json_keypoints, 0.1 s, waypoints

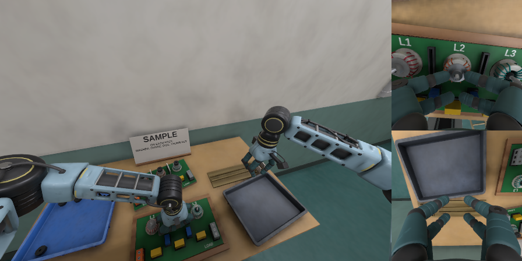R 414 -305 176, 0 0 -100, -10 100 0, 24, tips 19 -20 131, 19 20 131, -19 20 131, -19 -21 131. L 343 16 27, 0 0 -100, 20 -98 0, 19, tips 19 18 108, 19 -18 109, -19 -11 106, -19 11 105. Base. Camera 139 -18 593, 80 -15 -58, -19 -98 0
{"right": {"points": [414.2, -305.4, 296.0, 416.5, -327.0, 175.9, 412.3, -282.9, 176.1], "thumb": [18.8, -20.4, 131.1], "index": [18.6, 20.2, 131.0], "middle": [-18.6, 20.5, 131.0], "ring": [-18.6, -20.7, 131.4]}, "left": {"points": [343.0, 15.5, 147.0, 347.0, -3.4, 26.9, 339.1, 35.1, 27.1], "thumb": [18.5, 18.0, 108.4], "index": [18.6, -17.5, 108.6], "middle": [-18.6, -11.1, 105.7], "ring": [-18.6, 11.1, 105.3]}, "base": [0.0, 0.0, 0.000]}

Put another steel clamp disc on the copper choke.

{"right": {"points": [414.6, -305.4, 295.9, 416.9, -327.2, 175.8, 412.7, -283.0, 175.9], "thumb": [18.8, -20.3, 131.2], "index": [18.6, 20.5, 131.1], "middle": [-18.6, 19.9, 131.4], "ring": [-18.6, -20.5, 131.4]}, "left": {"points": [343.1, 15.9, 145.5, 348.1, -7.9, 25.5, 337.9, 40.0, 25.5], "thumb": [18.5, 23.1, 108.4], "index": [18.6, -22.5, 108.5], "middle": [-18.6, -16.1, 105.7], "ring": [-18.6, 16.1, 105.3]}, "base": [-0.4, 0.4, 0.000]}
